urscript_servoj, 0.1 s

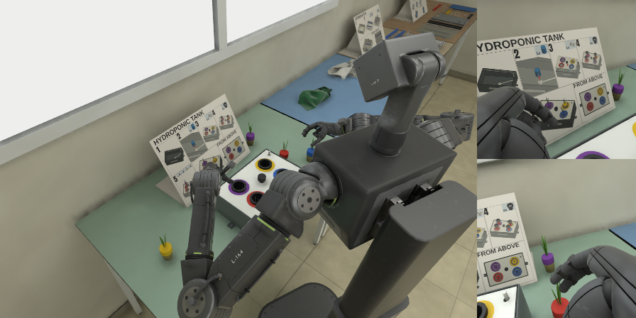R joints 32 72 -56 133 30 -31 103, 444 -140 203, 11 76 -65, 99 -14 0, 54, tips 12 6 105, 20 72 105, 5 72 105, -8 34 56, -18 33 50. L joints -32 53 27 141 63 -54 54, 385 251 227, 14 -64 -75, -98 -21 -1, 40, tips 13 -3 105, 13 -76 105, 5 -37 62, -8 -34 56, -18 -33 50. Torso joints 829. Base. Camera -264 518 947, 66 -32 -68, -44 -90 0
servoj([0.5643, 1.2578, -0.9811, 2.3156, 0.5249, -0.5443, 1.7903]) # right
rq_move(85) # right
set_thumb([0.012, 0.006, 0.105]) # right
set_index([0.020, 0.072, 0.105]) # right
set_middle([0.005, 0.072, 0.105]) # right
set_ring([-0.008, 0.034, 0.056]) # right
set_little([-0.018, 0.033, 0.050]) # right
servoj([-0.5541, 0.9323, 0.4710, 2.4616, 1.1000, -0.9350, 0.9501]) # left
rq_move(127) # left
set_thumb([0.013, -0.003, 0.105]) # left
set_index([0.013, -0.076, 0.105]) # left
set_middle([0.005, -0.037, 0.062]) # left
set_ring([-0.008, -0.034, 0.056]) # left
set_little([-0.018, -0.033, 0.050]) # left
set_torso([0.829])
set_base([0.000, 0.000, 0.0000])

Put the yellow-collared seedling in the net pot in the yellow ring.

servoj([0.5649, 1.2562, -0.9814, 2.3150, 0.5246, -0.5469, 1.7902]) # right
set_thumb([0.013, 0.006, 0.105]) # right
set_index([0.020, 0.072, 0.106]) # right
servoj([-0.7860, 0.7338, 0.7991, 2.4515, 1.2330, -0.9524, 0.7880]) # left
set_index([0.013, -0.076, 0.106]) # left
set_base([0.000, 0.000, 0.0002])
